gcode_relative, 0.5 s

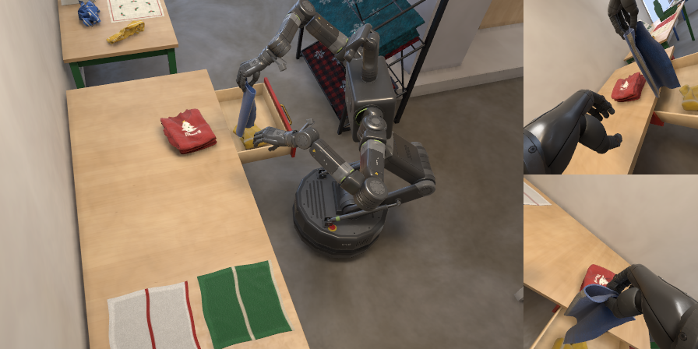R 566 32 1073, 17 6 -98, 94 30 17, 0, tips 17 43 122, 23 57 126, 4 54 124, -13 51 122, -28 52 110. L 487 260 982, 33 -17 -93, -83 42 -37, 40, tips 14 -19 124, 21 -74 125, 4 -74 125, -12 -75 122, -28 -76 110. Base. Camera 603 1518 2383, -6 -62 -78, -100 2 6

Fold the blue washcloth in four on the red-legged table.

T1 G91 G1 X0.1 Y-1.1 Z0.0 A0.1 B0.0 C0.0 S0.0
T2 G91 G1 X0.1 Y-1.1 Z0.2 A0.1 B0.0 C0.0 S39.9
M100 (base) 12.7 -60.3 -0.7
